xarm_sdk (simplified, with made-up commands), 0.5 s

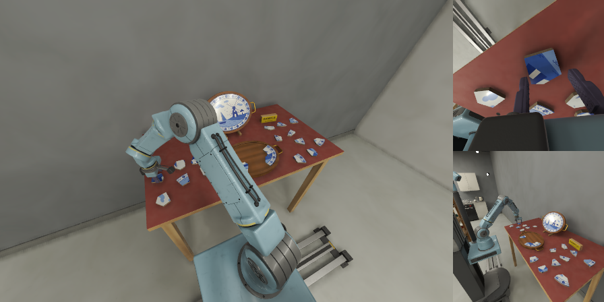R 534 287 27, 0 0 -100, 95 -30 0, 58. Base. Camera 16 152 625, 66 -29 -70, -40 -92 0
arm.set_servo_cartesian([534.0, 287.1, 27.1, -180.0, 0.1, 72.5])
arm.set_gripper_position(689)
base.move(0.0, 0.0, 0.0)

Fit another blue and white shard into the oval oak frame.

arm.set_servo_cartesian([533.3, 287.4, 15.8, -180.5, 0.1, 72.4])
arm.set_gripper_position(555)
